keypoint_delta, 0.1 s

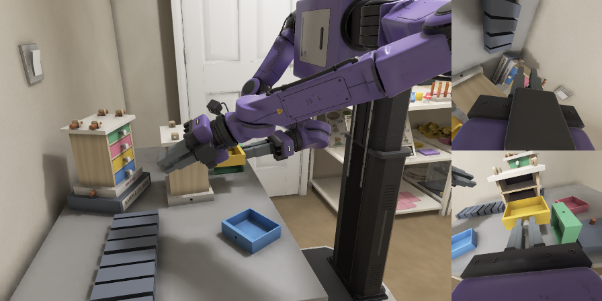R 51 332 842, -97 15 -19, -19 -1 98, 14. L -130 258 604, -88 47 6, -47 -84 -27, 14. Base. Camera 428, -1 36 93, 100 3 0

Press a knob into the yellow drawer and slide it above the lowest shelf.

R489517492498504510503504483 L500500500 B500500500
